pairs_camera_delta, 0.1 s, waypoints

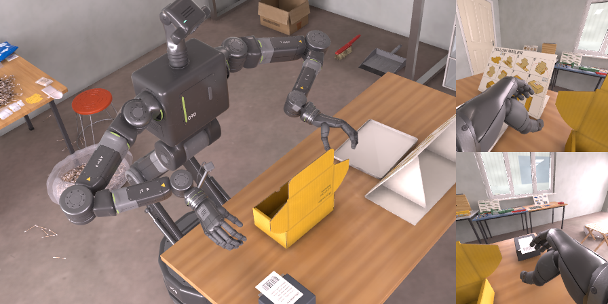R 35 230 1561, 80 51 32, 7 45 -89, 60, tips 15 9 124, 21 84 125, 4 85 125, -12 85 122, -28 87 109. L 375 -11 1774, 28 95 -12, -91 31 28, 60, tips 15 -9 124, 21 -84 125, 4 -84 125, -13 -85 122, -27 -87 109. Base. Camera 1381, -11 -74 -66

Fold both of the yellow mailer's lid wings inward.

R: position x=+1 y=+2 z=-1 rotation rx=+4.1 ry=+7.4 rz=+1.6 grip=-1 thumb thumb_x=+0 thumb_y=+0 thumb_z=+0 index index_x=+0 index_y=+0 index_z=+0 ring ring_x=+0 ring_y=+0 ring_z=+0 little little_x=+0 little_y=+0 little_z=+0 | L: position x=+11 y=-2 z=+2 rotation rx=-4.3 ry=-6.2 rz=+0.8 grip=+1 thumb thumb_x=+0 thumb_y=+0 thumb_z=+0 index index_x=+0 index_y=+0 index_z=+0 middle middle_x=+0 middle_y=+0 middle_z=+0 ring ring_x=+0 ring_y=+0 ring_z=+0 | base forward=+0 left=+0 turn_left=+0.0
